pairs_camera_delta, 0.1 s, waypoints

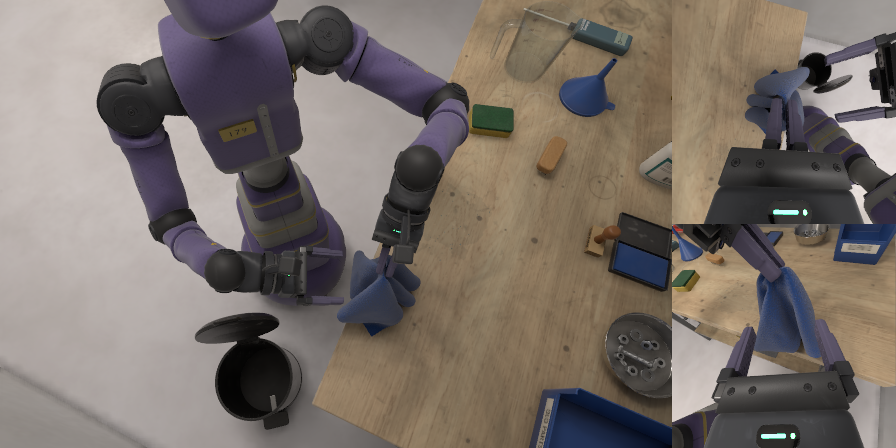R -1 89 676, 95 9 28, 2 93 -36, 68. L 81 70 653, -19 83 52, -95 -30 12, 5. Camera 1723, -1 -36 -93

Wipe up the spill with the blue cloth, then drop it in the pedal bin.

R: position x=+0 y=+1 z=+0 | L: position x=+0 y=+0 z=+0 rotation rx=+0.1 ry=+0.0 rz=-0.6 grip=-1
